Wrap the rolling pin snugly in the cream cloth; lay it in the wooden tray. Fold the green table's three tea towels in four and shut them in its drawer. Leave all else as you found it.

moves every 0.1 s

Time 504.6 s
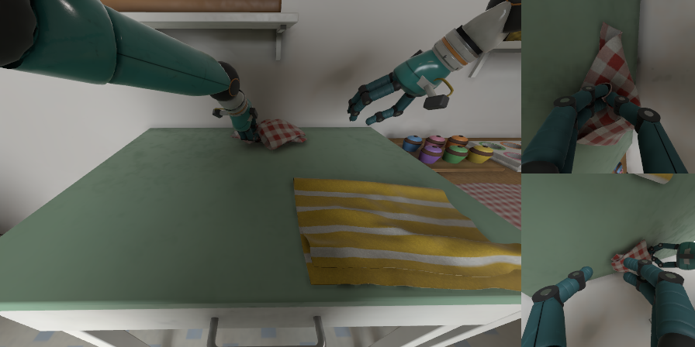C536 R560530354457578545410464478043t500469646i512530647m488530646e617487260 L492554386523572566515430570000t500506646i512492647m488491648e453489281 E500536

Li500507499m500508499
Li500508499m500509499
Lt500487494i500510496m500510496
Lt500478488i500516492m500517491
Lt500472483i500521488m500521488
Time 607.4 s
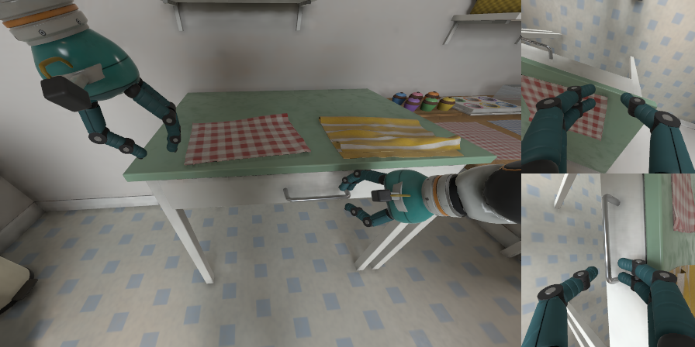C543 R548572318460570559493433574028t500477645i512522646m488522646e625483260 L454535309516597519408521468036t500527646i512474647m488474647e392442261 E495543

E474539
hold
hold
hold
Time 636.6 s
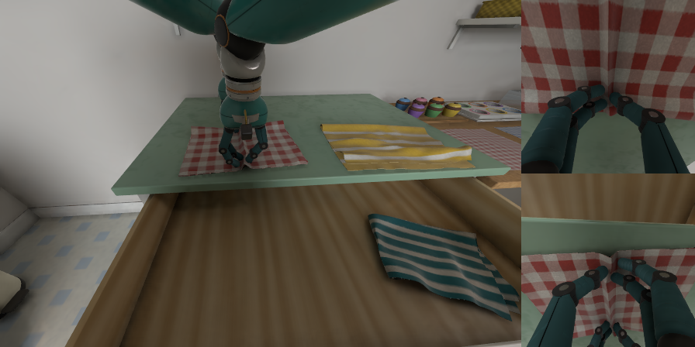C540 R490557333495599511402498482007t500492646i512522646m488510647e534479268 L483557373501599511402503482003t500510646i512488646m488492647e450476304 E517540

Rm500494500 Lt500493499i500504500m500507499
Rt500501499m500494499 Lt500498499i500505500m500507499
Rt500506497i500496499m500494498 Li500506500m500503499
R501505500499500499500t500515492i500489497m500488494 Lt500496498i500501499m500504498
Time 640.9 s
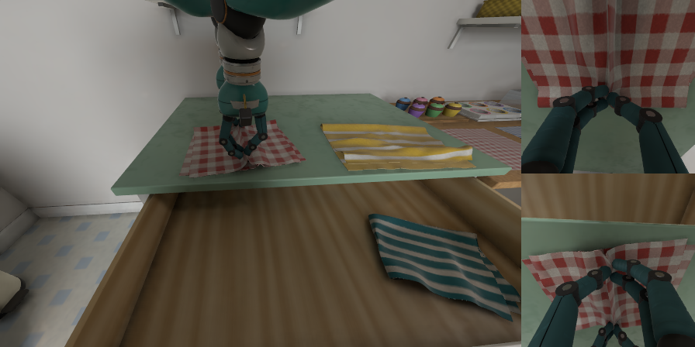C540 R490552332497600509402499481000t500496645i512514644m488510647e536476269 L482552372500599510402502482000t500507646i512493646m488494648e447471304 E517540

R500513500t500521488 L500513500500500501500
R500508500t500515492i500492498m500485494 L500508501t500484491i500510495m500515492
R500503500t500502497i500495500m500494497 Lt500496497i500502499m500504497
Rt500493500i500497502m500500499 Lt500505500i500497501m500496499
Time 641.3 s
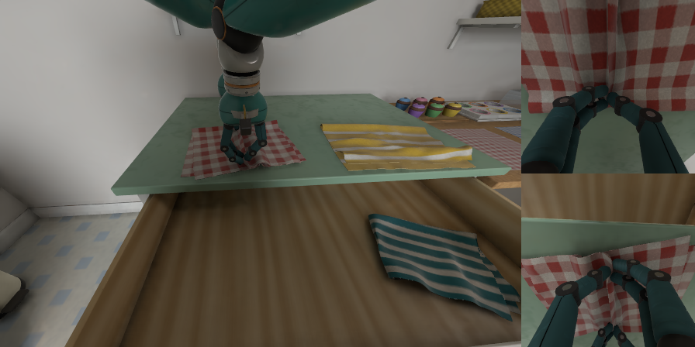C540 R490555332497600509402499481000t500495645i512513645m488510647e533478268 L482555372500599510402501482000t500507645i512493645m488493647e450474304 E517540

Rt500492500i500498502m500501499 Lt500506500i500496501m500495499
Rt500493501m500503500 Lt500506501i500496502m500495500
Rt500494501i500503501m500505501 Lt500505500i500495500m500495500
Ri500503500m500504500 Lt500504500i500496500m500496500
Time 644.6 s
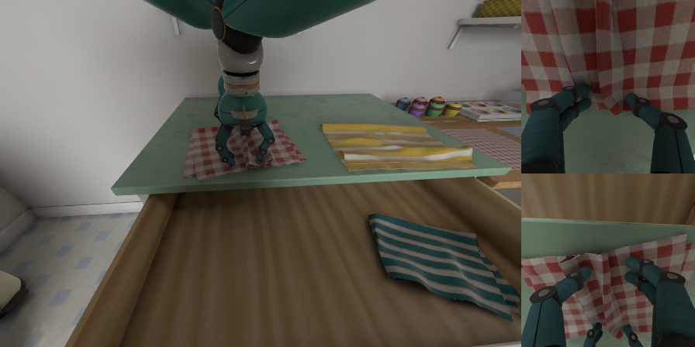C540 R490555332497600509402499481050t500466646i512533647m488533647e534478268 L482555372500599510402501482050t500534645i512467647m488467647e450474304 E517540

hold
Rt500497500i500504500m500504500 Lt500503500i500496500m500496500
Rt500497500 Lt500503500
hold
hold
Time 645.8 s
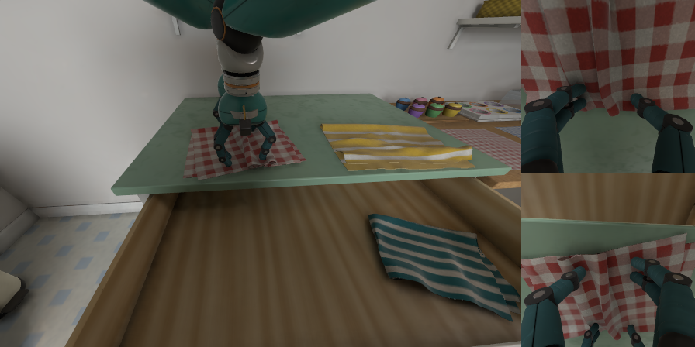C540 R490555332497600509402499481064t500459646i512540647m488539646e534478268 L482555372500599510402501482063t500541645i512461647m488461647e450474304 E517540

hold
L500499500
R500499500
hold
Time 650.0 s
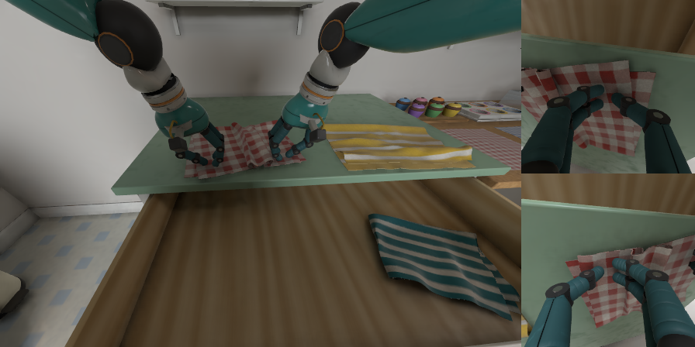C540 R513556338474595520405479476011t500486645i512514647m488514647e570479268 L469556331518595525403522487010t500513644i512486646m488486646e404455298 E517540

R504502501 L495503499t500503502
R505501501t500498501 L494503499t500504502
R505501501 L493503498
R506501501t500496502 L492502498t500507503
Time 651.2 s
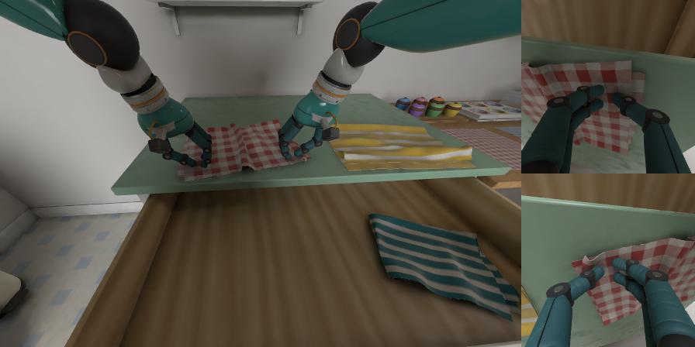C540 R519556339474594519405478476011t500486645i512514647m488514647e573480267 L463556329519595525403523487010t500514645i512486646m488486646e398454294 E517540

Rt500494502 Lt500510502
hold
hold
Lt500509503
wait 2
Rt500493501 L495504500
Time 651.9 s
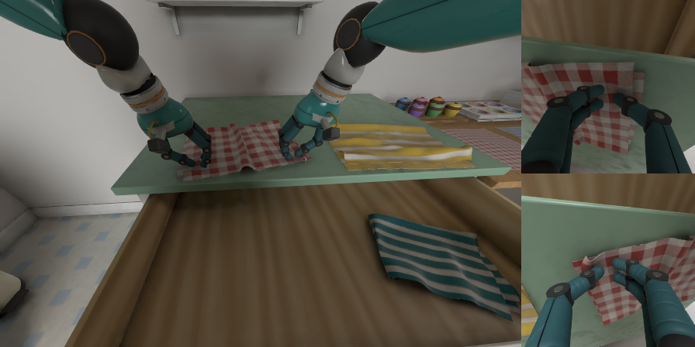C540 R519556339474594519405478476011t500486645i512514647m488514647e573480267 L463556329519595525403523487012t500516645i512486646m488486646e398454294 E517540

L493504500
R502501501 L493504500
Rt500494502 L493504500
L492504500
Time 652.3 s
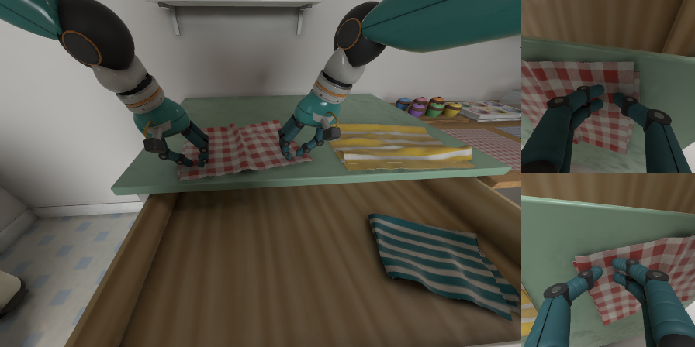C540 R519556339474595519405478476013t500483645i512514647m488514647e573480267 L461556329519595525403522487012t500515645i512486646m488486646e397453294 E517540

L492504500
Rt500496502 L493504500
R502502501 L493504500
Rt500497502 L494504500
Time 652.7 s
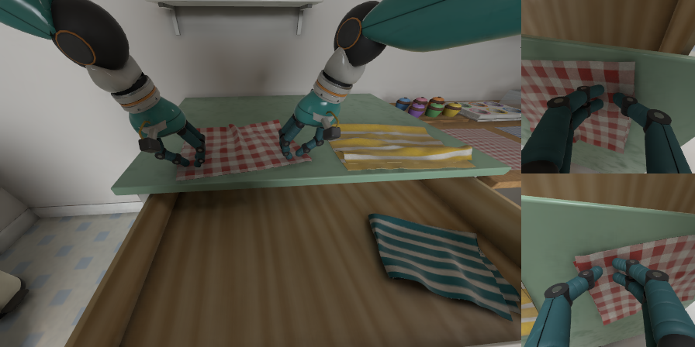C540 R519556339474595519405479476013t500484646i512514647m488514647e573480267 L459556330519595525403522487012t500515645i512486646m488486646e395453293 E517540

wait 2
R501502500
Rt500496501
hold
R501499501 L497501499
R501496501t500497501 L497498499t500508503
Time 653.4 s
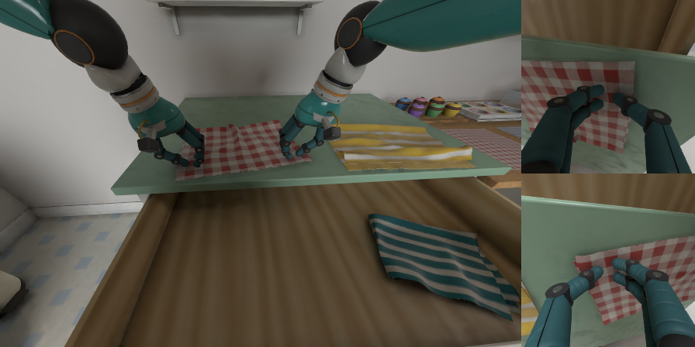C540 R519556339474595519405479476012t500484646i512514647m488514647e573480267 L459556329519595525403522487012t500515645i512486646m488486646e395453293 E517540

R501493500 L498495500
R500491500t500499500i500502500m500502500e502491500 L499493500t500506502i500498501m500498501e500492498
R499489500t500501499 L499489502t500501500m500498500
R498487500t500501499i500502500m500503500 L499485505t500497498i500497500m500497500
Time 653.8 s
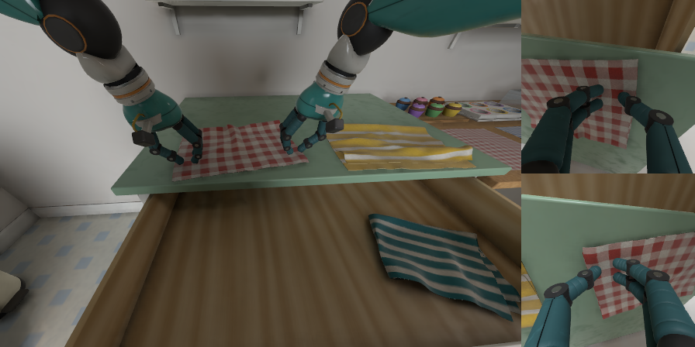C540 R519551339474595520405479476016t500482646i512515647m488515647e574476267 L458552330519595525403522487021t500523648i512485647m488485647e394450292 E517540

R498488499t500500499i500502500 L499484505t500496498
R498487500t500499500i500502500m500502500 L500483506t500497498i500498500m500498500
R496490499499500499500t500497500i500504500m500504500 L502488513499499501500t500501499i500496500m500497500
R493495497499500497500t500498500i500502500m500502500 L503493521498498503500t500501499i500497500
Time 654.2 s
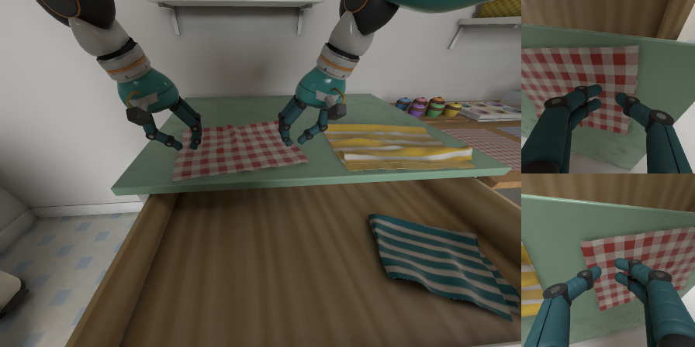C540 R518546339475595519405479477019t500481646i512517647m488517647e574473268 L458545333518595524403522486020t500519646i512483647m488482646e394447291 E517540

R491499496498500496500t500495500i500505500m500505500 L505496524497498504500t500504500i500495500m500495500
R491499496498499497500t500498500i500502500m500502500 L506496525497498504500t500502500i500497500m500497500
R491498496498499497500t500494500i500506500m500506500 L505497525498498504500t500506500i500494500m500494500
R491498496498500496500t500498500i500502500m500502500 L505497525498498504500t500502500i500498500m500498500
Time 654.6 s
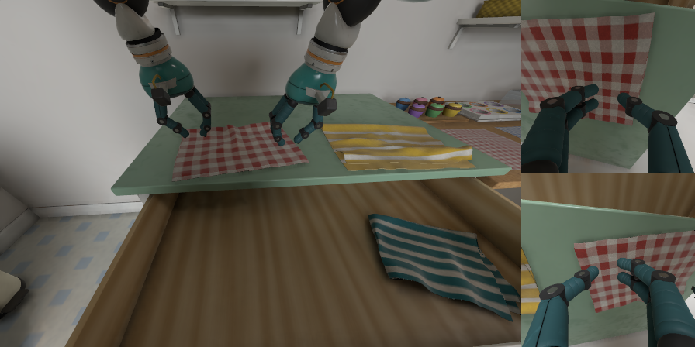C540 R515545337479596517404484476027t500477646i512521647m488522647e570471269 L460544344512597521403516483028t500523646i512478647m488478646e402447295 E517540

R490499496498500496500t500494500i500507500m500506500 L505496525498498504500t500506500i500494500m500494500e521502510
R491499496499499496500t500498500i500502500m500502500 L505497525498498503500t500502500i500498500m500498500e522503510
R488500496498499496500t500494500i500506500m500507500 L508498525498498503500t500506500i500494500m500494500
R484501497497500495500t500498500i500502500m500502500 L513500523497498504500t500502500i500498500m500498500
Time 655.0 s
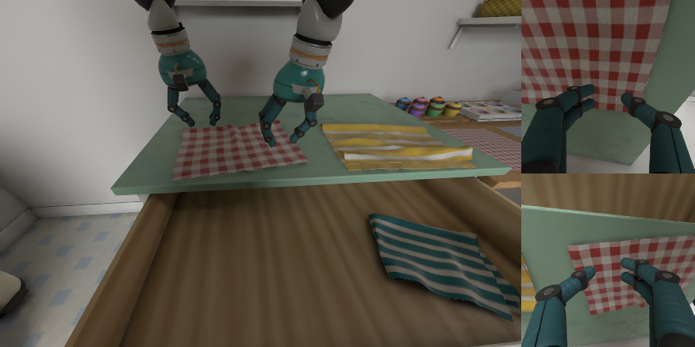C540 R510544335485598514404489476037t500472646i512526647m488526647e565470270 L463542355507598517403510479038t500528646i512473647m488473647e411449300 E517540

R483501497497500495500t500494500i500506500m500506500 L515501522497499504500t500506500i500494500m500494500
R483501497497499495500t500498500i500502500m500501500 L516501522497499503500t500502500i500498500m500498500
R483502497497499495500t500494500i500506500m500506500 L516501522497498503500t500506500i500494500m500494500
R482502496498500495500t500498500i500502500m500502500 L516501521497498503500t500502500i500498500m500498500
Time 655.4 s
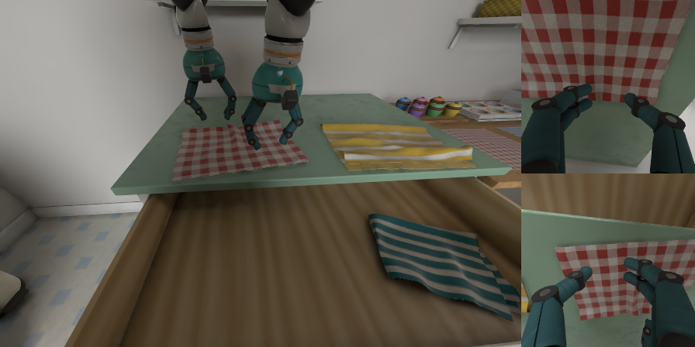C540 R503545334493599510403496475046t500468646i512531647m488531647e553470271 L469542365502599511403504477047t500532646i512469647m488469647e426456304 E517540

R483502497499500496500t500495500i500505500m500506500 L514503516t500505500i500495500m500495500
R485503499t500498500i500502500m500502500 L512504509500499501500t500502500i500498500m500498500
R486504499t500496500i500505500m500505500 L511504506t500504500i500495500m500495500
R486504499t500498500i500502500m500502500 L511505505t500502500i500498500m500497500
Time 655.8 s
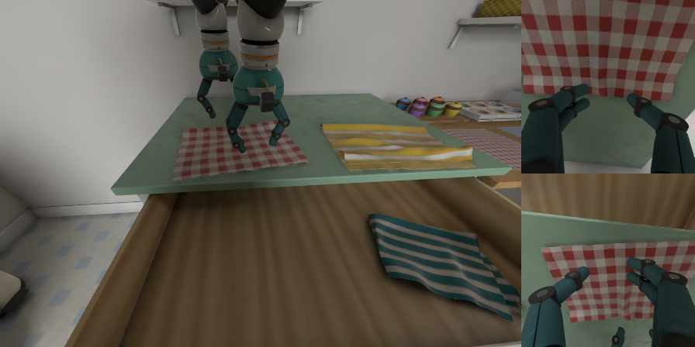C540 R496546333497600509403499475054t500464646i512535647m488535647e544471271 L475544370500600510403502475054t500536646i512465647m488465647e436462305 E517540

R486504499t500496500i500504500m500504500 L511505505t500504500i500496500m500496500
R486504499 L511505505
R490503499 L507503504
hold
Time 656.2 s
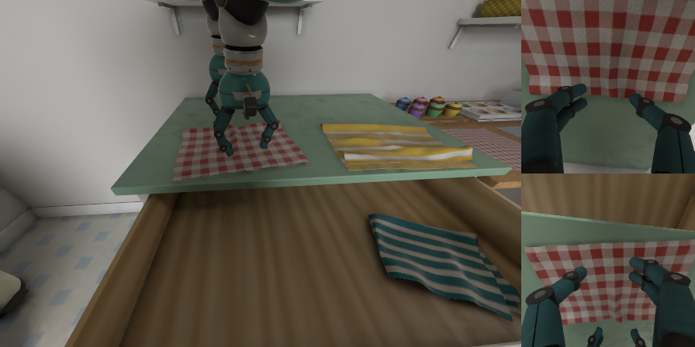C540 R491547332497600508403499475061t500460646i512538647m488538647e538473270 L479546372500600510403502475061t500540646i512462647m488462647e443465305 E517540

L501500500
hold
hold
R498504502499500500500 L500504500500501500500
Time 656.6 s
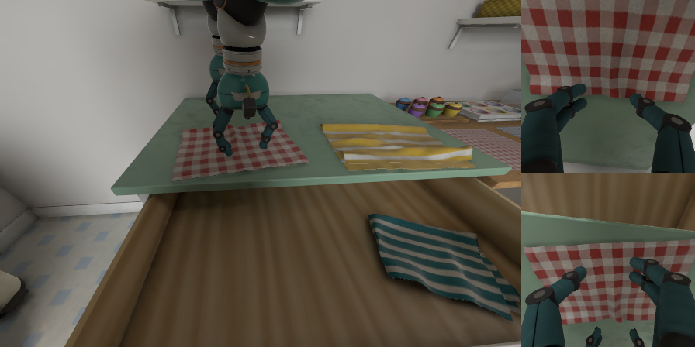C540 R490548332497600509403499475061t500460646i512538647m488539647e538473270 L479546372500600510403502475062t500540646i512461647m488461647e443465305 E517540

R495507503499501500500 L499509500
R493509502499501500500 L499513500499501500500
R494508503499501499500 L500512500499501500500
R495507503 L500512499499501500500
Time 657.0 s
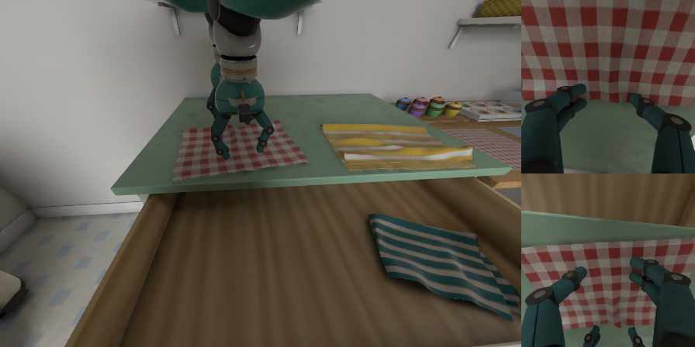C540 R489551333497600507403499477061t500460646i512538647m488539647e528477267 L479550372500600509403502477062t500540646i512461647m488461647e445469305 E517540

R496506501500501500500e467507486 L500512499499501500500
Re479504490 L499509499
R500501499 L500503500
hold
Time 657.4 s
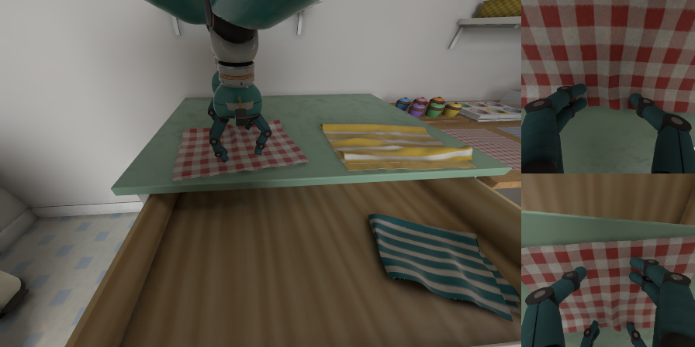C540 R487553333497600506403499478061t500460646i512538647m488539647e518479262 L479554372500600508402502478062t500540646i512461647m488461647e446472304 E517540

hold
R500502500 L500502500
R501504500 L500504500
R501505499 L500505500
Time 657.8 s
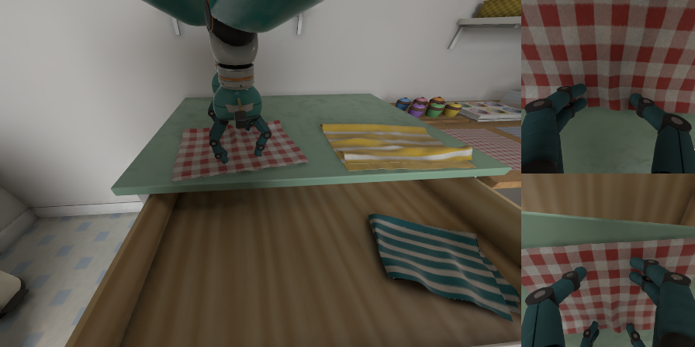C540 R487554333497600507403499478061t500460646i512538647m488539647e517479262 L479555372500600508403502478062t500540646i512461647m488461647e447473304 E517540

R500504499 L500504500
L500504500
L500504500
L500503500
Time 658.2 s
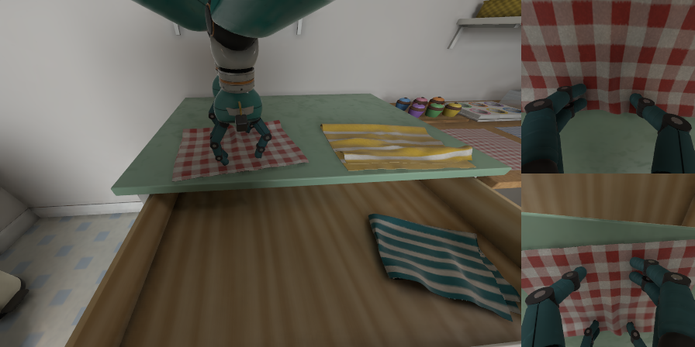C540 R488555333497600507403499478061t500460646i512538647m488539647e517480261 L479556372500600508403502478062t500540646i512461647m488461647e447474304 E517540

hold
hold
R499501502502500500500e526497512
R499502500503500500500e546493519
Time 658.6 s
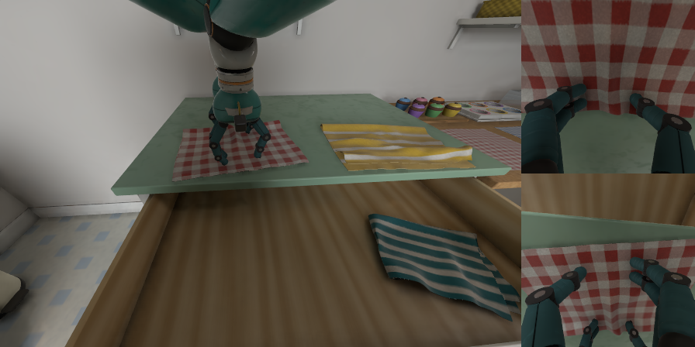C540 R487555334497600508403499477061t500460646i512538647m488539647e521480264 L479557372500600508403502478062t500540646i512461647m488461647e448475304 E517540

R501503497502500501500e539494514
R499503497502500501500e524498507
R499503498502500501500e511501502 Le502497500
R500504499
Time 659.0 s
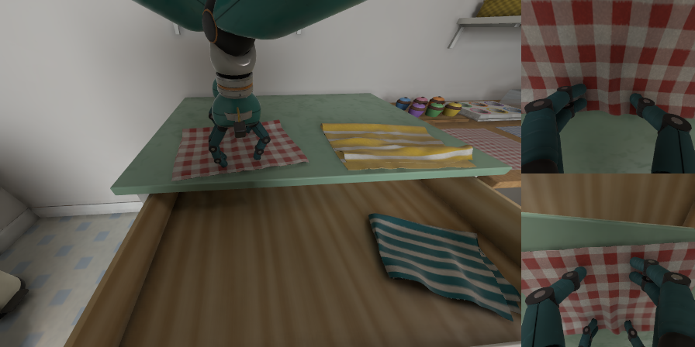C540 R487556332496599512403499477061t500460646i512538647m488539647e532478268 L479557372500600508403502478062t500540646i512461647m488461647e447474304 E517540

hold
R500502500
hold
hold
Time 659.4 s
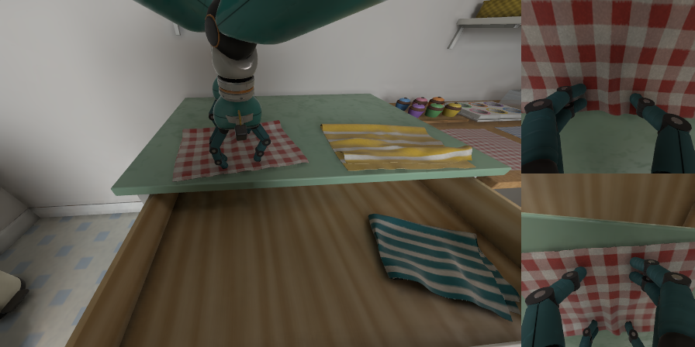C540 R487557332496599512403499477062t500460646i512539647m488539647e532479267 L479557372500600508403502478062t500540646i512461647m488461647e448474304 E517540

R500502500 L500501500
R500503500i500501500 L500502501
R500503500 L500503500
R500504500 L500504500
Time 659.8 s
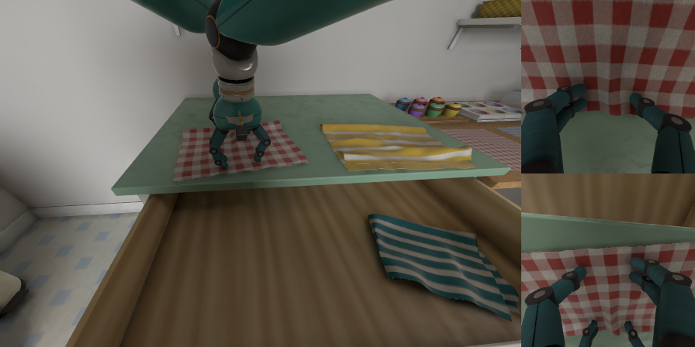C540 R487557333496599512403498478062t500460646i512539646m488539647e532479267 L479557372500600508403502478062t500540646i512462646m488461647e448475304 E517540

hold
Rt500500499
Li500499501
hold
R500504500t500503501i500498501m500498500 Lt500497500i500502501m500502500
Rt500508500i500494500m500494499 Lt500492499i500506500m500506499
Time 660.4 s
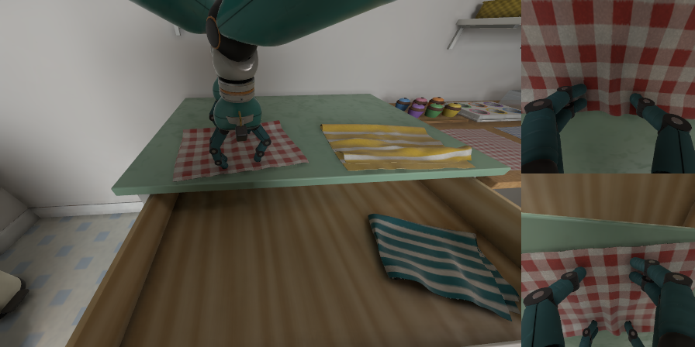C540 R487557333495599512403498478062t500460645i512539646m488538647e532479267 L479557372501600508403503478062t500540646i512462646m488462647e448475304 E517540

Rt500516498i500488499m500488498 Lt500484498i500512499m500512499
Rt500522495i500483497m500484497 L499503500500501501500t500480496i500516498m500515498
Rt500518496i500484498m500486498 Li500515498m500512498
Rt500509499 Lt500493499i500510499m500508499
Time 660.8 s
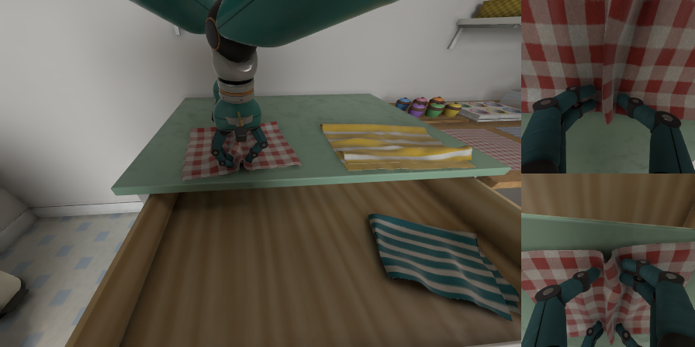C540 R487557332495599511403498478024t500481641i512524643m488522644e532479267 L479558372501600508402503479026t500520642i512476644m488477644e448475304 E517540

Rt500501501i500495501m500496500 Lt500499501i500505501m500504500
Rt500498502i500498502m500499501 Lt500502502m500501501
Rt500496502i500501502m500503501 Lt500504502i500499502m500498502
Rt500491502i500506502m500507502 Lt500508502i500494502m500494502
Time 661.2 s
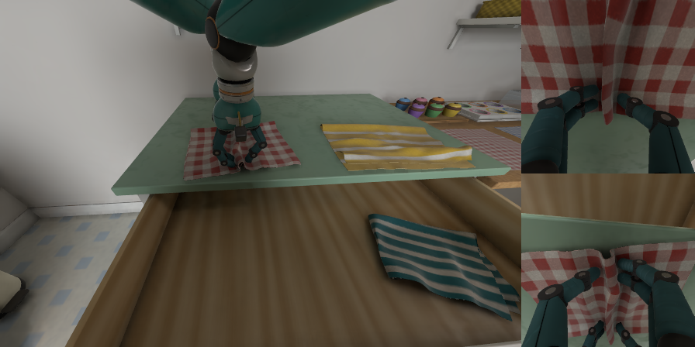C540 R487557332496599512403498478024t500480643i512521645m488521645e532479267 L479557372501600508402502479027t500522644i512478645m488478646e448475304 E517540

Rt500488502i500509502m500510502 Lt500510501i500491501m500492501
Rt500489502i500510502 Lt500509501i500491501m500493500
Rt500491502i500510503 Lt500507501i500491501m500495500
Rt500492502i500510502 Lt500505501i500492502
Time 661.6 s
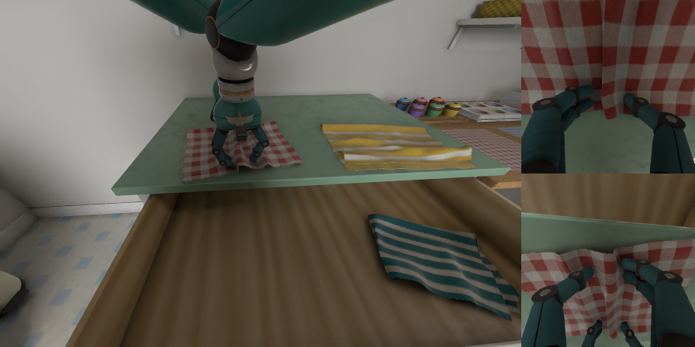C540 R487557333496599512403499478041t500470645i512527646m488530647e532479267 L479557372500600508402502479043t500531645i512472645m488470646e448475304 E517540

Ri500509502 Lt500504501i500493502
Rt500498501i500504502m500499500 Lt500499500i500499501m500502500
Rt500506499i500496500m500495499 Lt500491498i500504500m500506499
Rt500514496i500489498m500489497 Lt500482495i500511498m500512497
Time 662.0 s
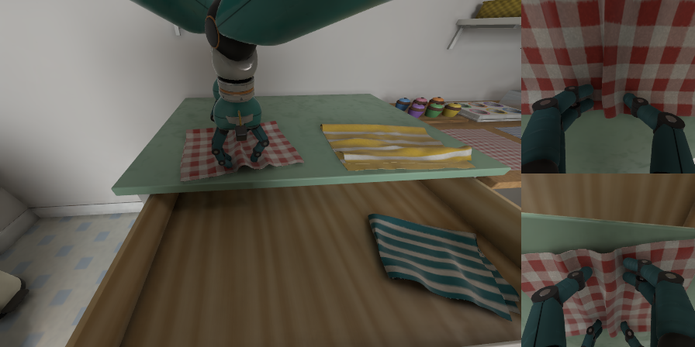C540 R487557333496599512403499478041t500470645i512528646m488527646e532479267 L479557372501600508402502479038t500528645i512472646m488473646e448475304 E517540

Rt500521493i500484496m500485496 Lt500477493i500517496m500517496
Rt500519494i500484496m500486496 Lt500482494i500517496m500515496
Rt500512497i500489498m500490498 Lt500491498i500510498m500509498
Rt500502501i500496501m500496500 Lt500500502i500504501m500503501
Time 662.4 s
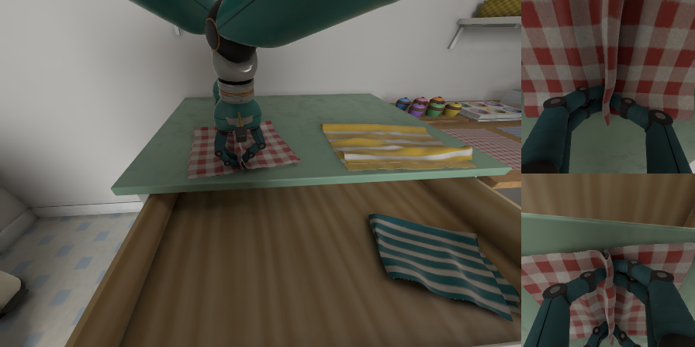C540 R487557332496599511403499478005t500491639i512513642m488512643e532479267 L479558372500600508402502479004t500509640i512488642m488488642e448475304 E517540

Rt500497503i500500502m500500502 Lt500503503i500500502m500499502
Rt500496503i500501502m500502502 L500501500t500504503i500498502m500498502
Rt500493503i500504502m500505502 Lt500506503i500495502m500495502
Rt500490503i500508503m500507502 Lt500510503i500491502m500492502
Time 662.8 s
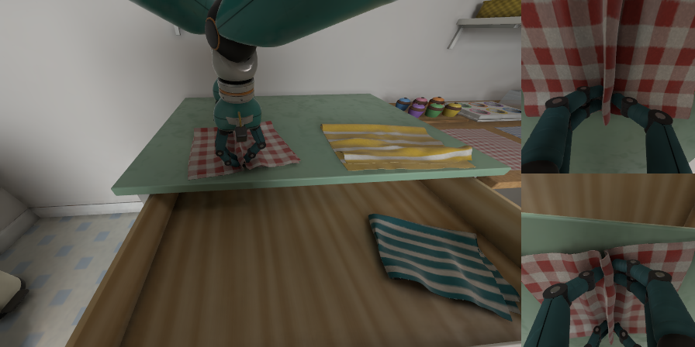C540 R487557332496599512403499478012t500485643i512513644m488515645e532479267 L479558372500600508402502479012t500515643i512487644m488485645e448475304 E517540

Rt500490503i500509503m500508502 Lt500510503i500490503m500492502
Rt500492502i500510503 Lt500508502i500491503
Rt500493502i500510503 Lt500506501i500492502
Rt500494502i500509503 Lt500505501i500492502
